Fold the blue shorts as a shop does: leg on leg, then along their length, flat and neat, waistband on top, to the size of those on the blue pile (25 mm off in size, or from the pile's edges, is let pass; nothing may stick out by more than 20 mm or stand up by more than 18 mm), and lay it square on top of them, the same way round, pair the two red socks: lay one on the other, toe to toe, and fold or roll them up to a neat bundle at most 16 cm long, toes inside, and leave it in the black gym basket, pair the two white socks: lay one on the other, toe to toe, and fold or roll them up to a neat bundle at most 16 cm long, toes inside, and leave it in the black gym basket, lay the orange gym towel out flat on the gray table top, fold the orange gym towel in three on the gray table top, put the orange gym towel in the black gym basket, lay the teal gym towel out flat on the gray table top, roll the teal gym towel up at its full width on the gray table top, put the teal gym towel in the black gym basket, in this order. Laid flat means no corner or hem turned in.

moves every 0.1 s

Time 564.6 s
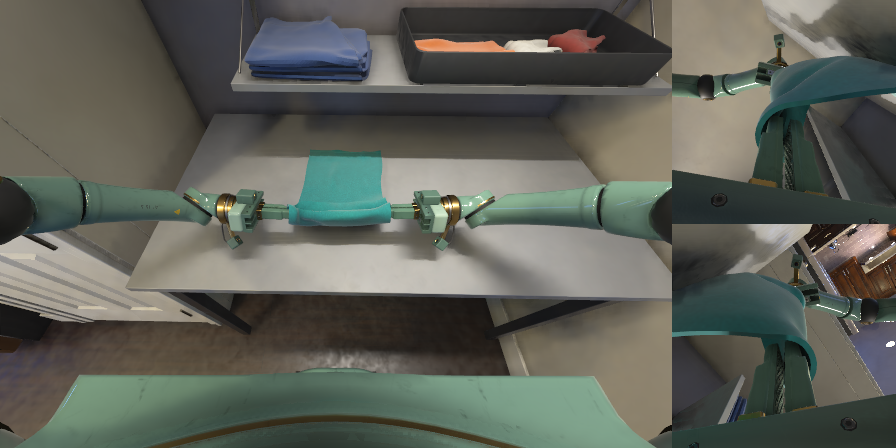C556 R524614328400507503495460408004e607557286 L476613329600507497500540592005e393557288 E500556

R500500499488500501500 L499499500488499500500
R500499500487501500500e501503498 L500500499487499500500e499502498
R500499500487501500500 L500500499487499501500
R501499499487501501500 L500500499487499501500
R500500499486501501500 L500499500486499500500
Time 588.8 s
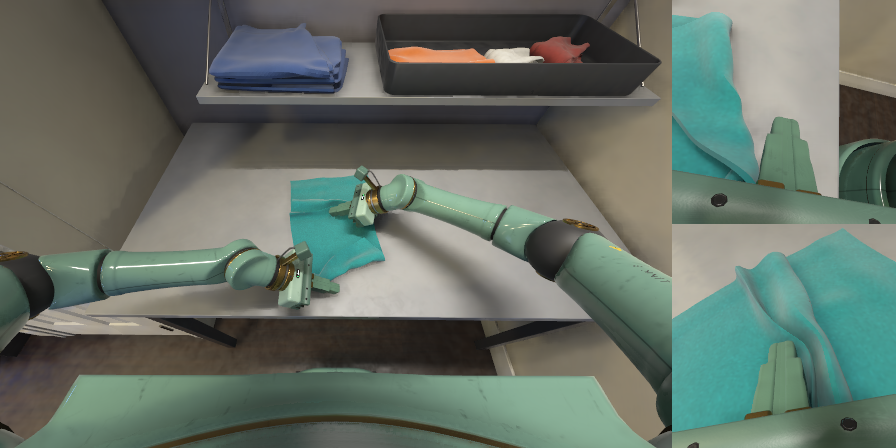C556 R496640348421559518522501598000e583581287 L499638293579562500500500400000e391580273 E500556

R500502509
R500502508
R500502508500501500500
R500502507
R500502506500501499500
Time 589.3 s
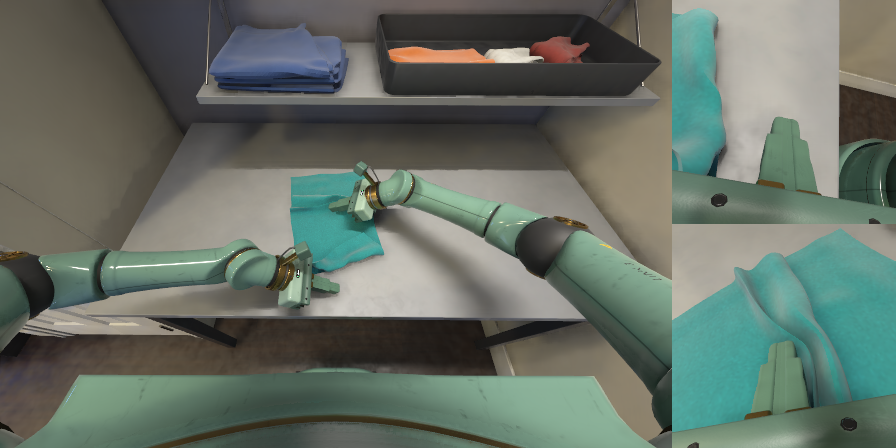C556 R495640352421559519524501597000e580581288 L499638293579562500500500400000e390580273 E500556

hold
hold
hold
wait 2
R503494499501499500500 L497492502500499499510
R505486497501497500510 L494484504500498497508
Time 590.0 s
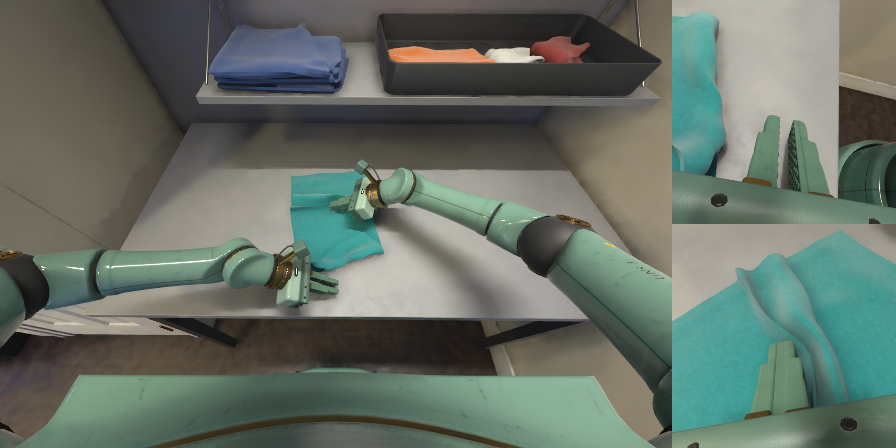C556 R496639351421559518523500597000e580581288 L498635294580561501501500400010e390579273 E500556

R506480495500496500507 L492480506500498496500
R507478492500495501507 L491478508500498495500
R509480491500494501500 L489480510500498494505
R511485489500493501510 L487486512500497495515
R513489486500492502500 L485491514500497497500
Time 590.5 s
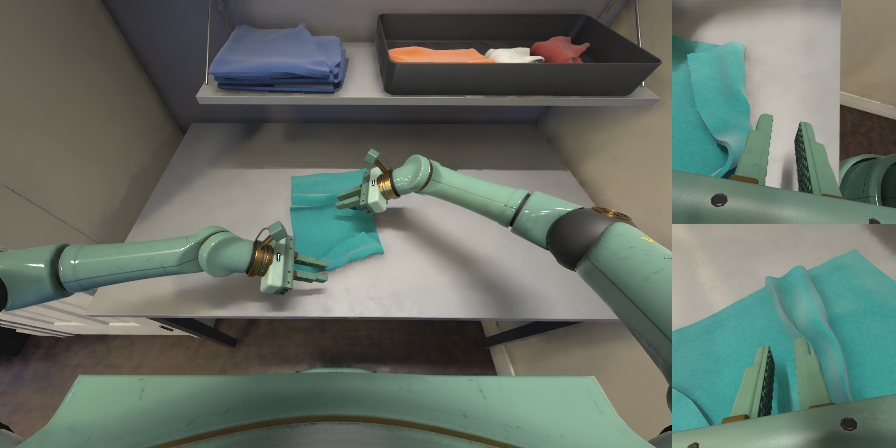C556 R501629347419558510512500599019e588576288 L492626299584553505506500400021e383574270 E500556

R515491484500492502510 L482495516500498499510
R517494481500493502500 L481497518
R519495479500493502510 L480498520500498500509
R520495478500492501500 L480499521
R520496478501493501508 L480499521500498500507
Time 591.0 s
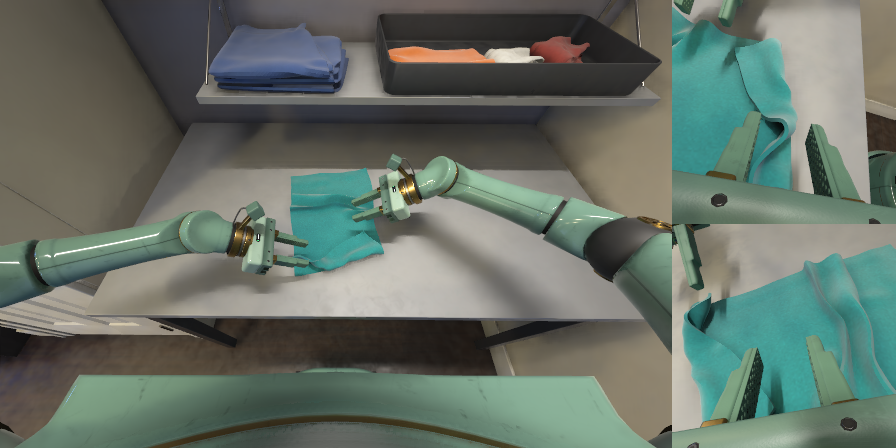C556 R511625336417555499499500600046e599574283 L481625310584553507509500400047e379571267 E500556

R520498478500494501500 L481499520
R519498479500494501505 L483499519500498500505
R517499481500495501500 L485499518
R514500484500496501500 L487500515500499500500
R508500491500497501500 L492500508
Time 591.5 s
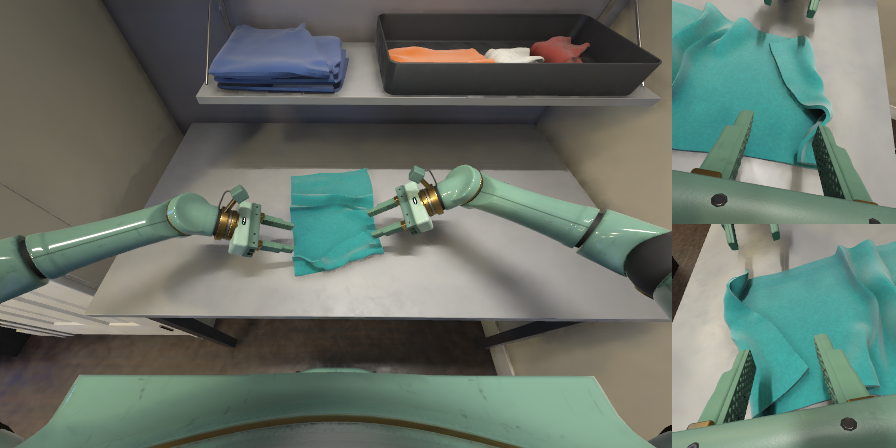C556 R520625326416554492490499599052e608573276 L472624320584553509511500401052e378570266 E500556

hold
R500499499
hold
hold
R500500500 B502500500
B506500500
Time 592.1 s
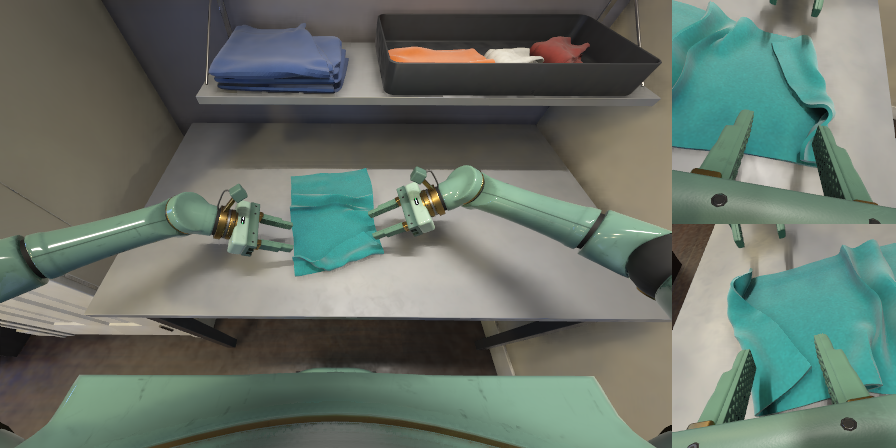C556 R520625326416553491489499599052e608573276 L472624320584553510511500401052e378570266 E500556

B510500500
B513500500
B516500501
B520500501
B523500500
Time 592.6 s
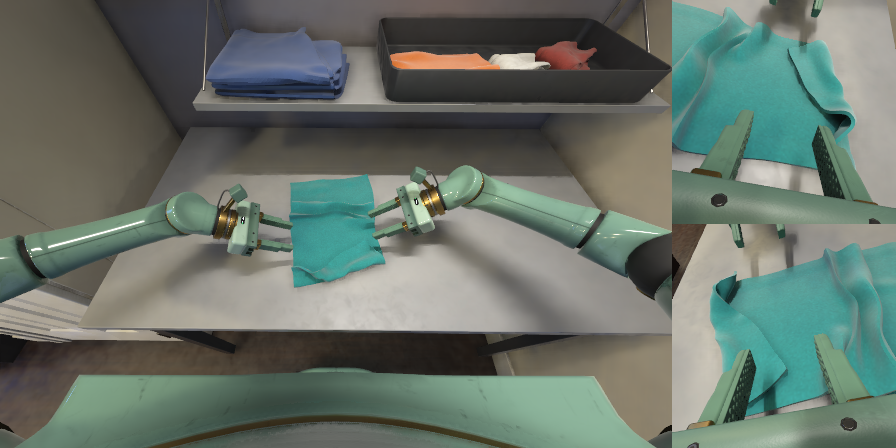C556 R520625326416553491489499599052e608573276 L472624320584553510511500401052e378570266 E500556

B524500500
B525500501
B526500501
B527500501
B526500501
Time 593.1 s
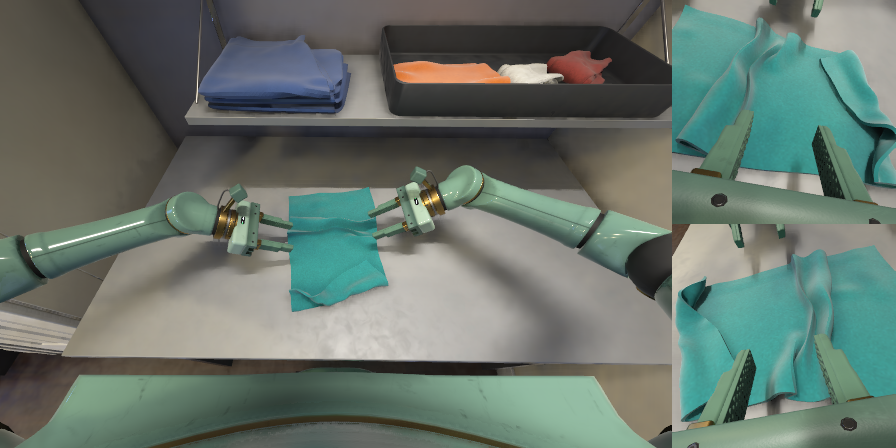C556 R520625326416553491489499599052e608573276 L472624320584553510511500401052e378570266 E500556

B524500500
B522500500
B520500501
B517500501
B514500500
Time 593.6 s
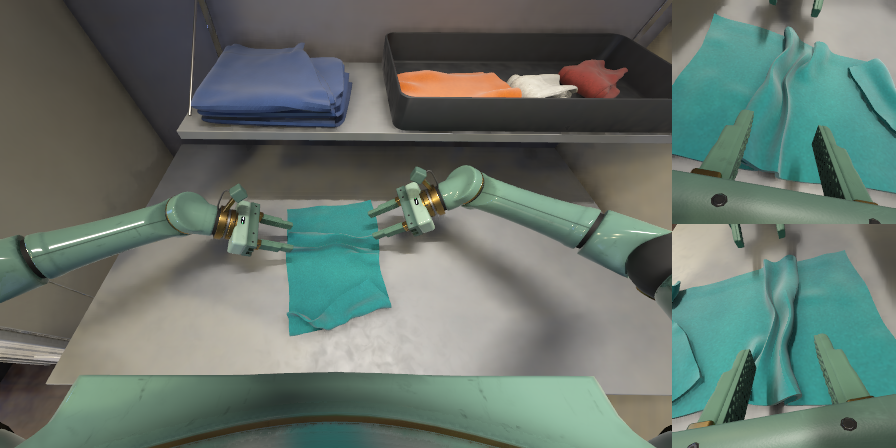C556 R520625326416553491489499599052e608573276 L472624320584553509511500401052e378570266 E500556

B510500500
B506500500
hold
hold
R501501504 L500502504
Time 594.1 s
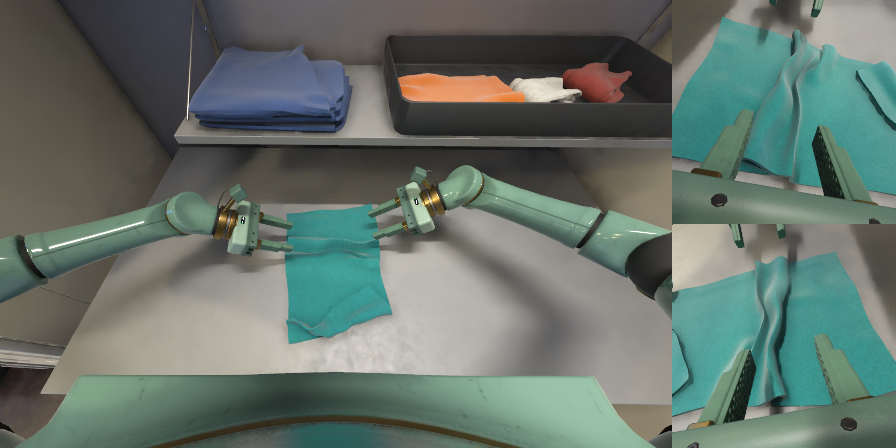C556 R520625326416553491489499599052e608573276 L472624320584553509511500401052e378570266 E500556

R501504510500499500500 L501504509500499500500
R501507514 L501506513
R501507515500499500500 L501508515500499500500
R500508517500499500500 L501508516501499500500
R500509519500499500500 L500509517501498500500
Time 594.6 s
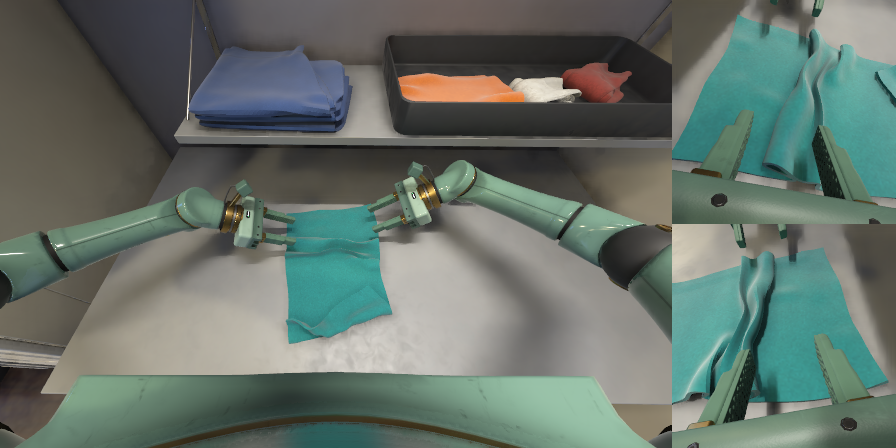C556 R521629333416553489487500599052e601575281 L473628327584553511513500401052e382574269 E500556

R499509520500499500500 L499509519
R499509519 L498509518
R498509517 L498508517
R497508516 L498507515
R497507514500500499500 L498506513
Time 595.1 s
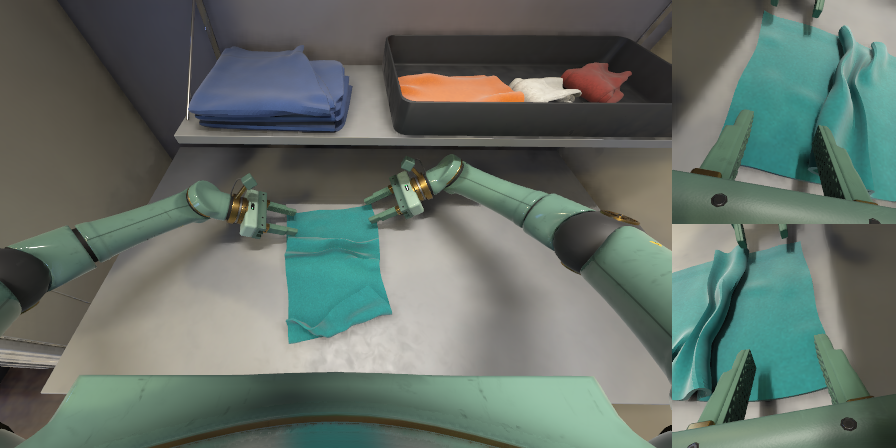C556 R520634344416553488486500599052e589576288 L472633337584553512514500401052e389577274 E500556

R498506511 L498505510
L499502505
R500501501
hold
hold
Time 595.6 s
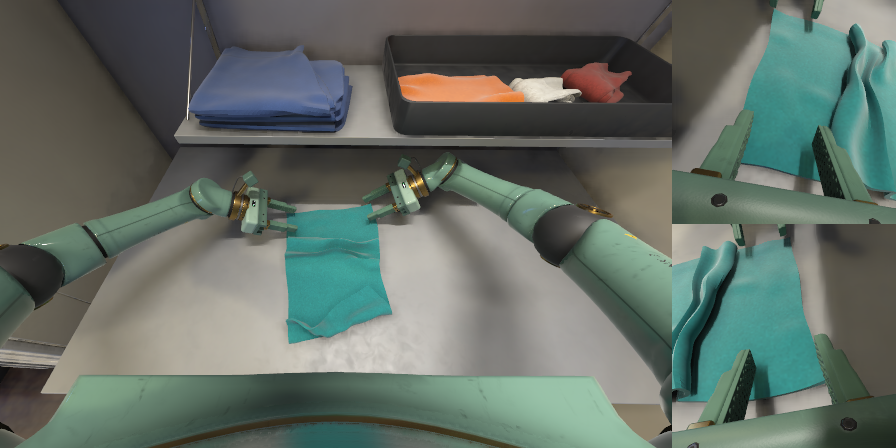C556 R520635347416553488486500599052e584576290 L471634340584553512514500401052e391578275 E500556

R500501498 L499503500
R499504496 L500505501
R499505496 L500505501
R500505496 L500504500499500500500
L500502500
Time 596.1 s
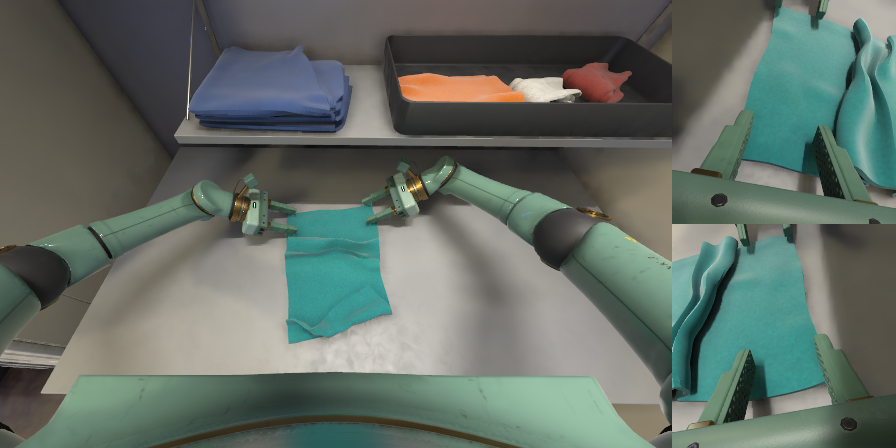C556 R519637345416553488486500599052e584577289 L471637340584553512514500401052e392579275 E500556

L500501500
R500499499
hold
hold
R500500500
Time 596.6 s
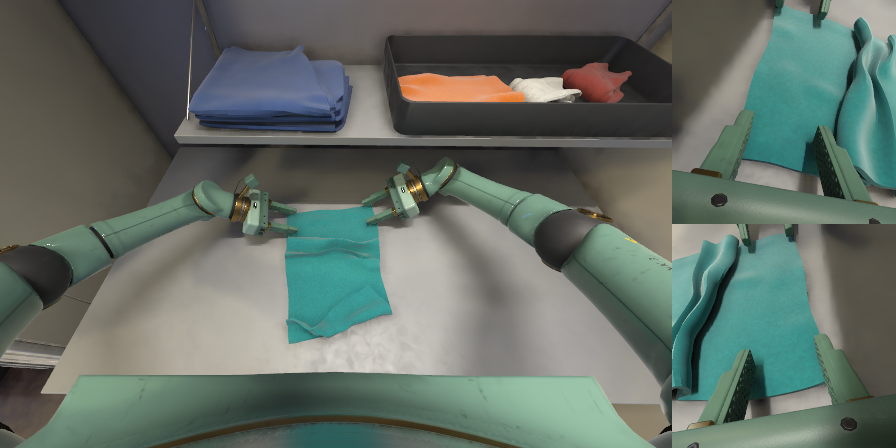C556 R519638345416553488486500599052e585577289 L471637340584553512514499401052e392579275 E500556

R500502500 L500502499
R500505499 L500505499
R500506499 L500506500
R500506500 L500506500
R500505500 L500505499
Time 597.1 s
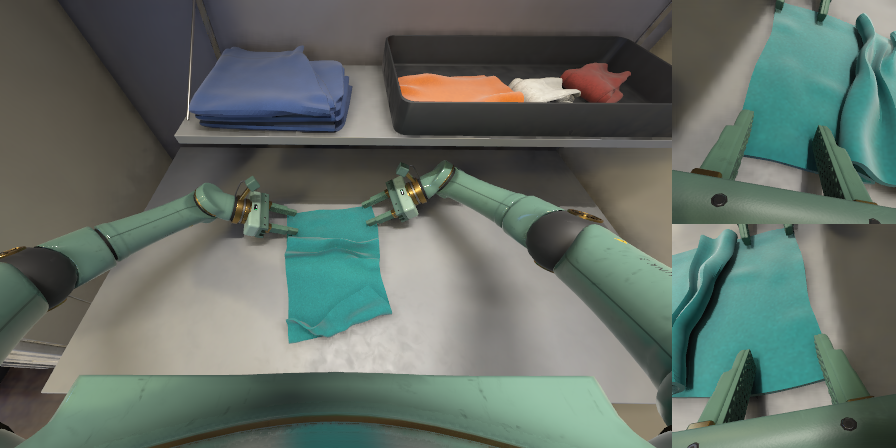C556 R519640345416553488486500599052e582578290 L471639341584553512514500401052e393580276 E500556

R500504500500500500500
R500503500 L500504500
hold
L500503499
R499502500500500499494 L500503499500500501494
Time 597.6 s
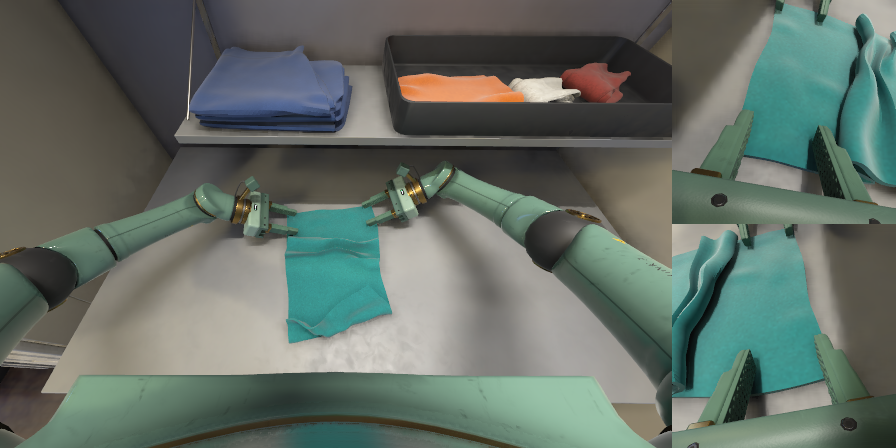C556 R519640345416552488486500599052e582578290 L471639340584552512514500401050e393581276 E500556

R500502499 L500503499
R500502498500500499494 L500503498500500501495
L500503497
R501502498501500500496 L500503497499500501495
R501502497 L500503496
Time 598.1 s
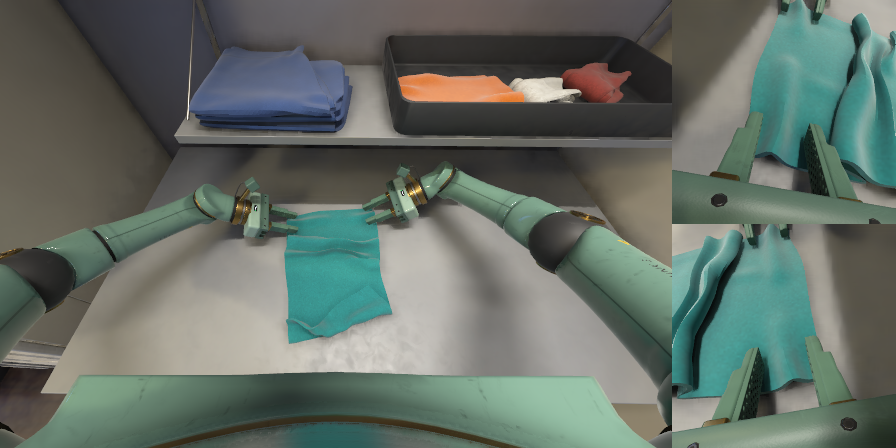C556 R520640344416552488486500599037e583579289 L471639340584553512514500401037e393580275 E500556

R500503497500500499495 L500503496499500500495
R500502497 L500503496
R500502497500500499495 L500503497500500501495
R501503497 L501503497
R501503497500500500495 L500503497499500501495
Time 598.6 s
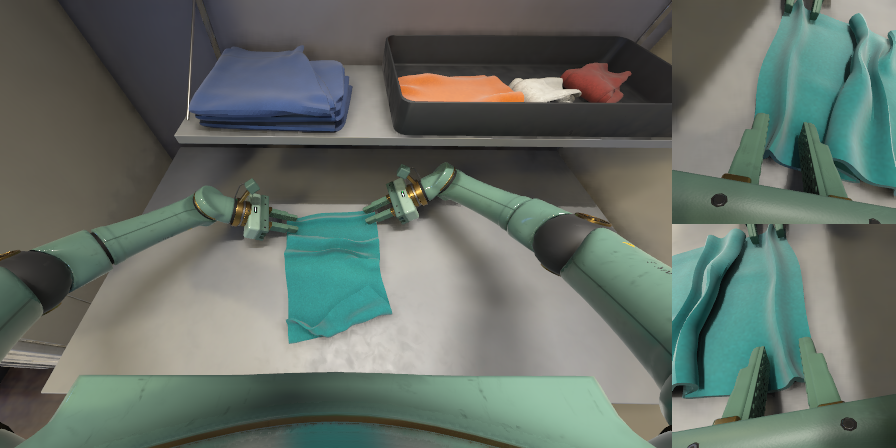C556 R520640343416553488486500599022e585579288 L472639339584552513515500401023e392581274 E500556

R501502497 L500503496
R501502497500500499496 L500503497500501501495
R501503497 L500503496
R500503497500500499495 L500503497500500501495
R500502497 L500503496
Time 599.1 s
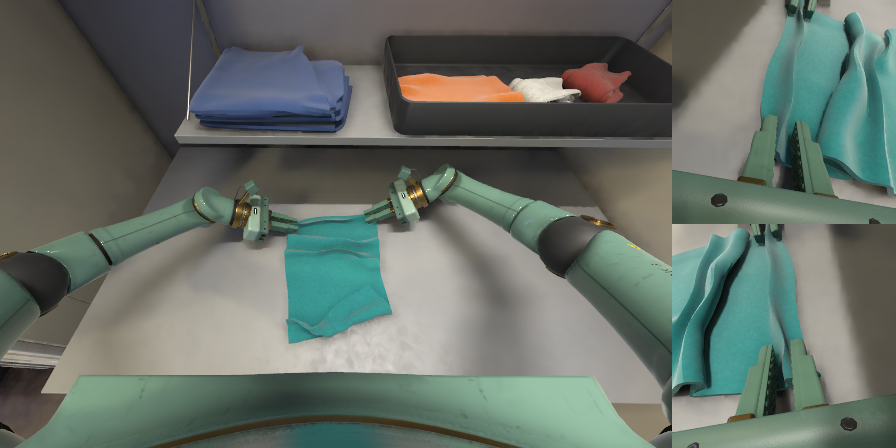C556 R520640342416553488486500599013e586579287 L472639338584553513515501401014e392580274 E500556

R501502497500500500496 L500503497499500500495
R501503497 L501503496
R501502497500500499497 L501503496499500501496
R501502497 L500503496
R500503497 L500503496
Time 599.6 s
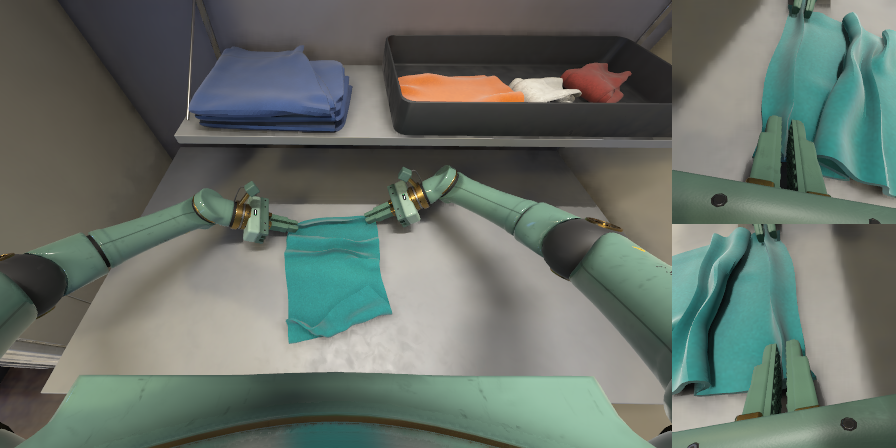C556 R520640341416553489486499599006e588579286 L472639336584552513515500401007e391580273 E500556

R500502497 L500503496500501501500
R501502497 L500503496
hold
hold
R500503498
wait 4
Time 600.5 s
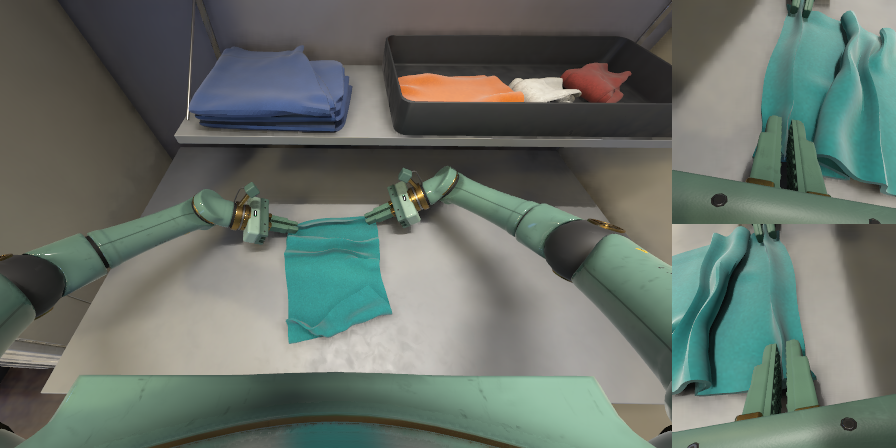C556 R520640341416553489486499599006e589579286 L472639336584552512514500401007e391580273 E500556

R501496497499500501500 L500497497500500499500
R501490496498500503500 L500491496500500497500
R500485495499500504500 L500486496500501496500
R500484494499500505500 L501484495500501495500
R501483493499500507500 L501484493501501493500
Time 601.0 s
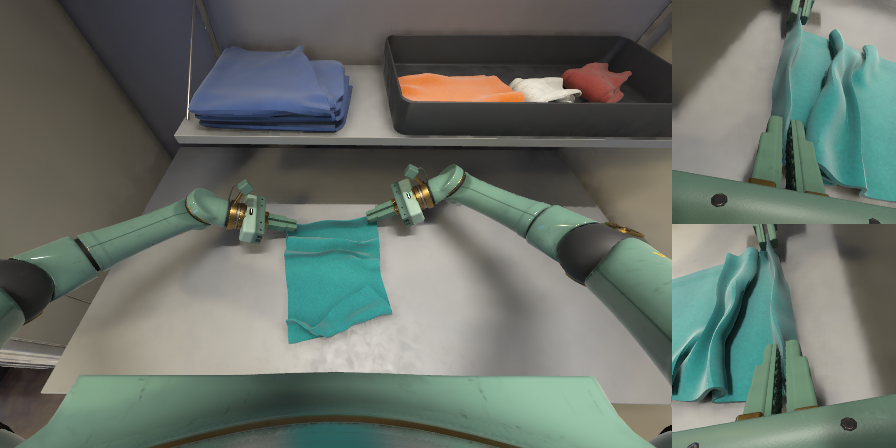C556 R520634338412546488487501599006e593579284 L472633334588546512513499401006e388580271 E500556

R501482491499501509500 L500483492501501492490
R501482489499501509500 L500482491501501491500
R501481488499501510500 L501481491501502490500
R502479487499501510500 L500480490501502490500
R502479487498502509500 L501479490501502490500
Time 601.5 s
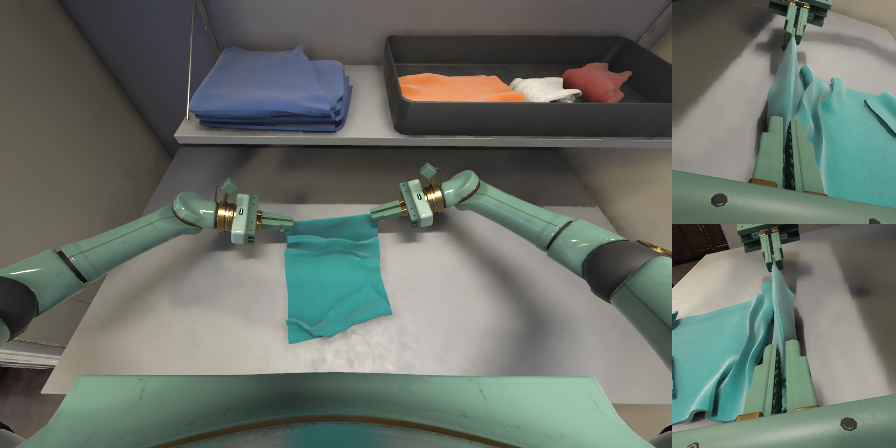C556 R521623332405530489489501599006e600580277 L472622329595530510511499401005e385581265 E500556

R501477486498502508500 L501477489500502491500
R501476486498502507500 L501476489499502493500
R502476486497502507500 L501474489499502493500
R502475487497502507500 L501474489498502493500
R502474487498502507500 L501472490498502493500
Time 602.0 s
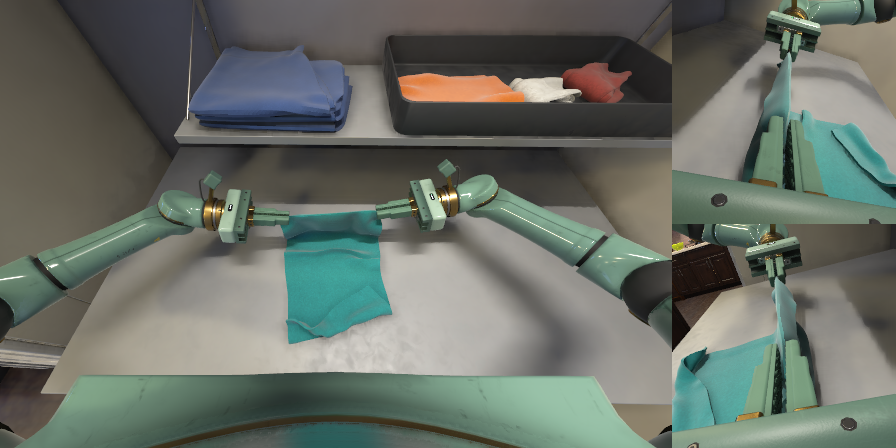C556 R521610325402517493493504600006e609580269 L473609323598517506507496400005e381580261 E500556

R502473488498503507500 L501472491498503493500
R501473488497502505500 L501472492498502494500
R501473489497502504500 L501472493498502496500
R502472491497502503500 L501472494497502498500
R502473491497501502500 L501472494497502498500
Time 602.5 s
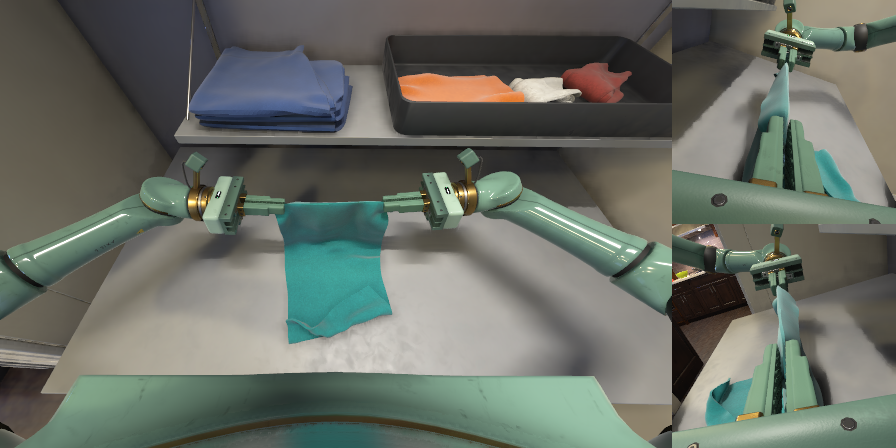C556 R522595319401510497498509600006e616576263 L474593319599510502503491400004e378576260 E500556

R502473491497501501500 L501473494497501498500
R501473492497502501500e511486495 L501474495497501498500
R501473494497502502500e510486496 L501474496497502499500
R501474495497501502500 L500474497497502499500
R501475496497501501500 L500475497497501499500e495487503
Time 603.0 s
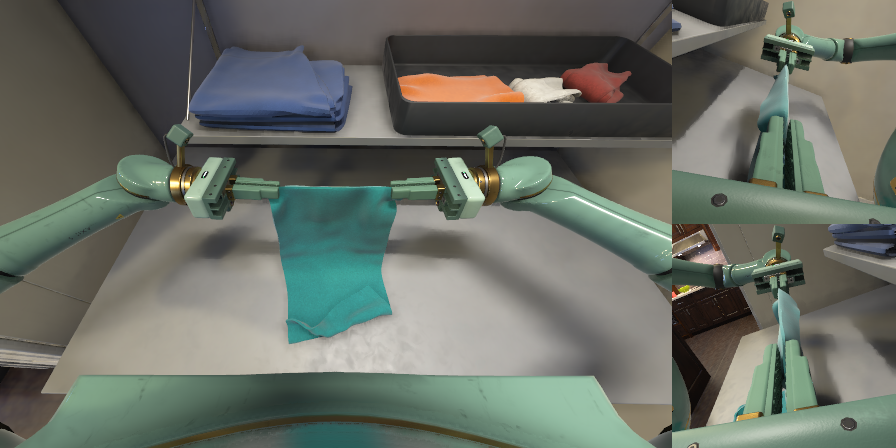C556 R522580316400508499500515599006e622569260 L474579317600508499501485401004e375570260 E500556

R501476496496501501500 L500476497496500499500
R501477497496500501500 L500478498496500500500
R501477498497500500500 L501479498496500500500
R501479498497500500500 L500480499497500500500
R500480498496500500500 L500481499497500500500
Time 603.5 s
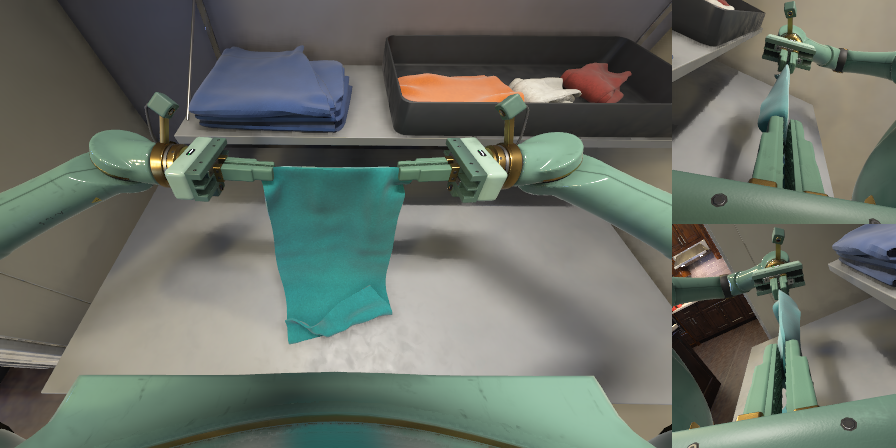C556 R523568314400508500501522598005e624564260 L474567316600508499501479402004e372564261 E500556

R500482498497501500500 L500483499497500499500
R501483499498501501500 L500484499497500499500
R501485499497500501500 L500485499497500500500
R500487499 L500488500
R500493499499500500500 L499493500499500500500
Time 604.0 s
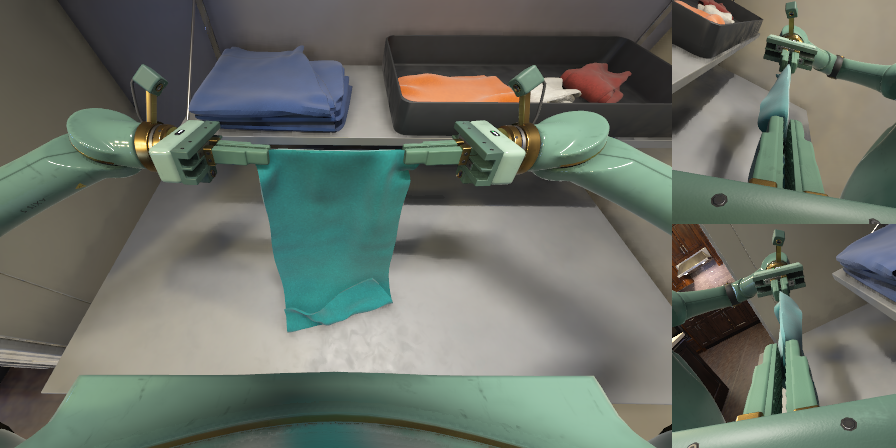C556 R523560314400507500502526597005e626560260 L474560316600508499501474403004e372561262 E500556

L499497499
hold
hold
hold
hold
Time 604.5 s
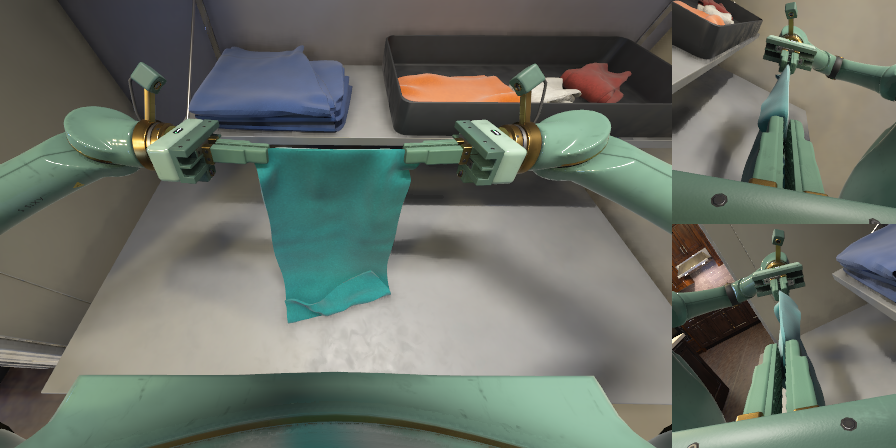C556 R523560314400507500502526596005e626560260 L474559316600508499501474403004e372561262 E500556

hold
hold
hold
hold
hold
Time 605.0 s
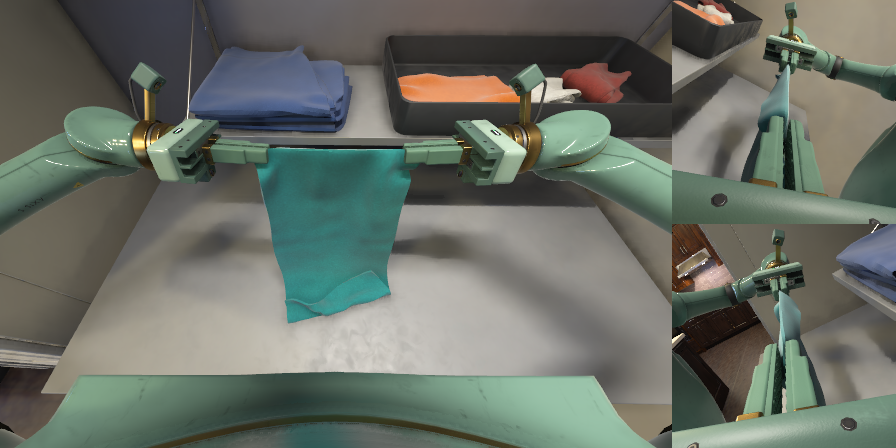C556 R523560314400507500502526596005e626560260 L474559316600508499501474403004e372561262 E500556

hold
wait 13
R500497500492501500500 L500497501492500500500
R500494501485502501500 L500494501485499499500
R500495501483502501500 L500495501482498499500
R500497500482501500500 L500497500482498500500
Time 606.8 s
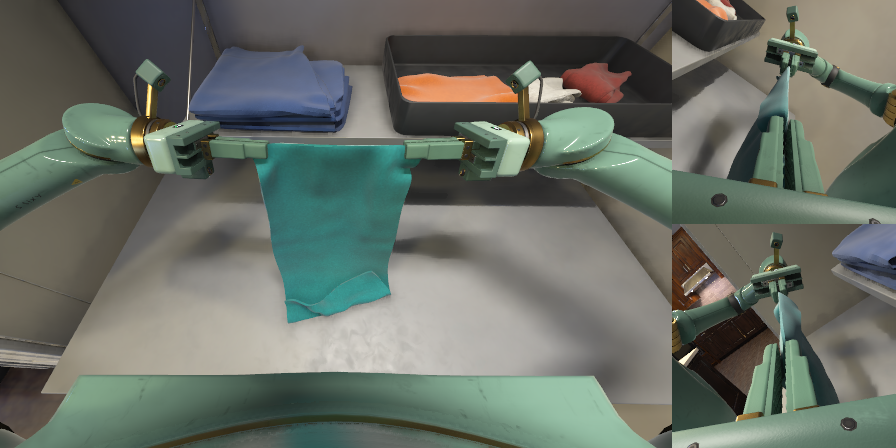C556 R523559315400507501504543590005e626559261 L474558316600507499502456410004e372560263 E500556

R500497500482501500500 L500497500482499501500
R500497500482501500500 L499497500482499500500
R500497500482501500500 L500497500482499500500
R500497499482501500500 L500497499482499500500
R500497499482501501500 L500497499482499500500
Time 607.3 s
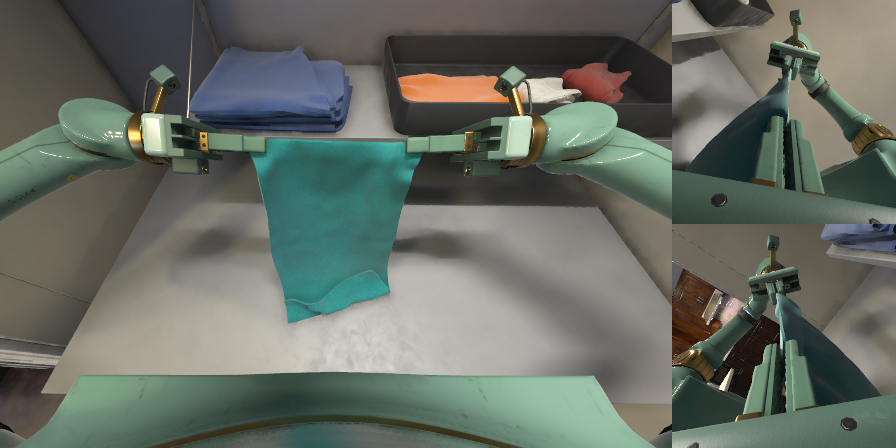C556 R523557315400507501506572570005e626556261 L474556317600507499504429430004e371557263 E500556

R500497500482501501500 L500497500482498500500
R500497500482501500500 L500497500482498501500
R500497500483501500500 L500497500482499501500
R500497499483501500500 L499497500482499500500
R500497500482501500500 L500497500482499500500e498492501
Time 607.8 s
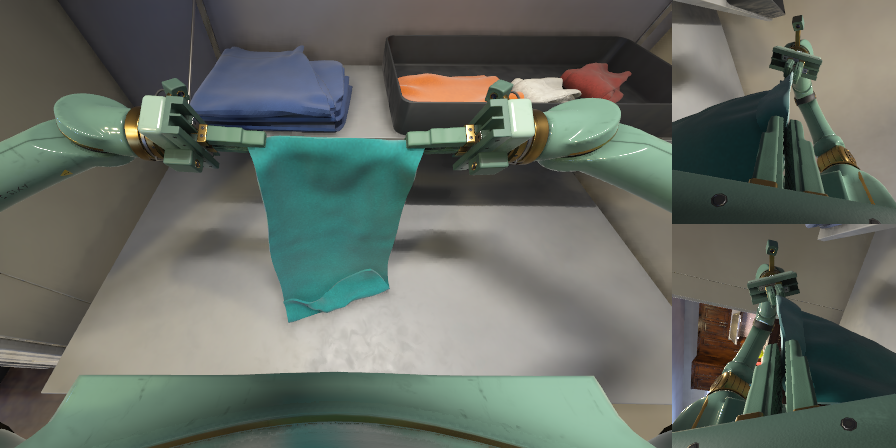C556 R523556315400507501507591541005e627554262 L474555317600507499506409459004e371555264 E500556

R500497500482501500500 L500497499482499500500
R501497500482502500500 L500497499482499500500
R500497499482502500500e502492500 L500497500482499500500
R500497499482501500500 L500497500482498500500
R500497500483501501500 L500498500482498501500
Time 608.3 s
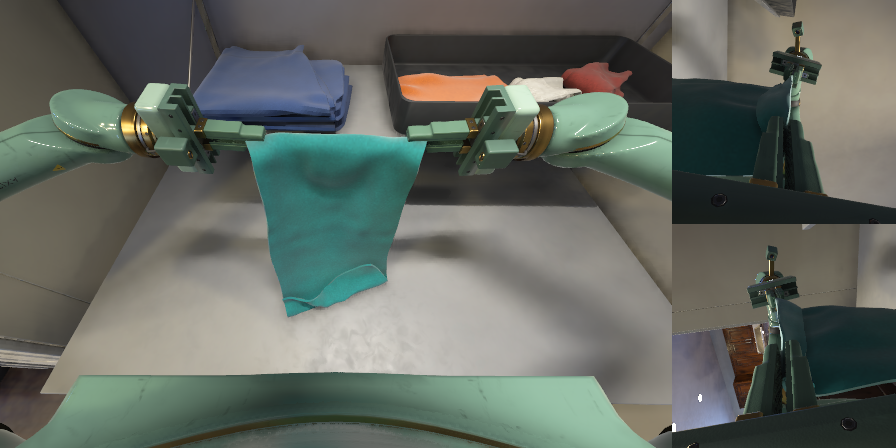C556 R523554315400507501507599507005e627550262 L474553317600506499506400493004e370551264 E500556

R500497500482501501500 L500497500482499501500
R500497499482501500500 L500497500482499500500
R500497500483501500500 L499497500483499500500
R500497500482501500500 L499497499482499500500
R500497500482501500500 L500497499482499500500
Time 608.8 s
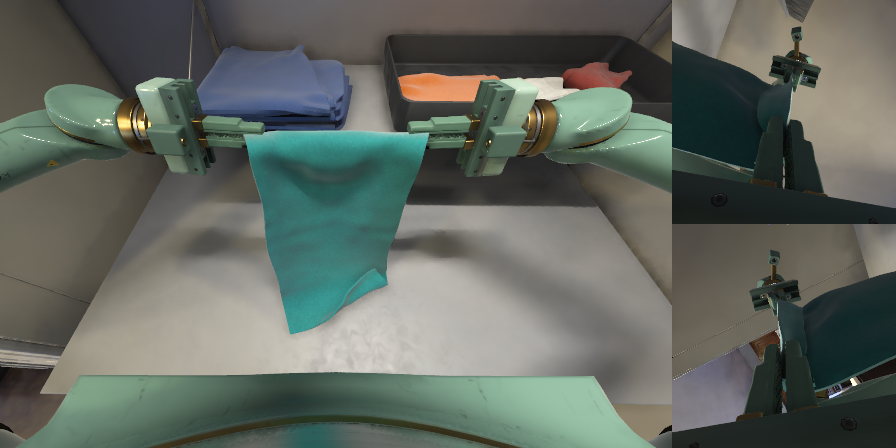C556 R523553315400507501507596473005e627548263 L474552317600507499507404527004e370549264 E500556

R500497499482501500500 L500497500482499500500
R500497499482501500500 L500497500482498500500
R500498500482501501500 L500497500482498501500
R500497501483501501500 L500497500482499501500
R500497502483501500500 L500497502482499500500
